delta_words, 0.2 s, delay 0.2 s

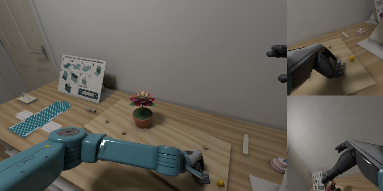R 299 93 275, -88 3 47, 45 -23 86, 96, tips 15 -12 123, 21 106 124, 4 106 125. L 212 502 241, 44 87 -23, -47 0 -88, 25, tips 15 -19 124, 15 -74 125, 6 -43 74. Base. Camera 550, 0 54 84, 100 0 0

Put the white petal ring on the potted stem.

L right 0 close 8t500493499i500507499m500500497 B500500500
